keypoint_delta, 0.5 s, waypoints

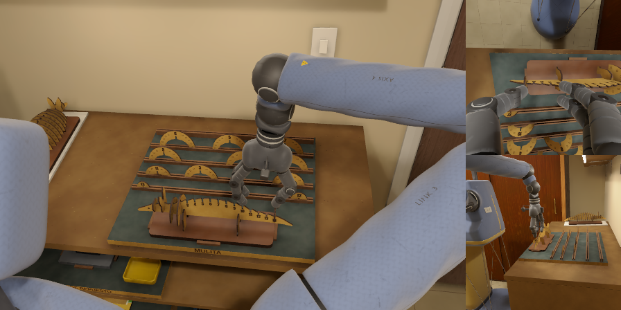R 36 769 741, -12 99 -1, -97 -11 20, 57, tips 0 -41 177, 15 39 179, -15 38 178. Base. Camera 905, -2 65 76, 100 4 0

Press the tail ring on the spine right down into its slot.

R466499507553507484449496520t500473500i500528500m500528500 B500500499
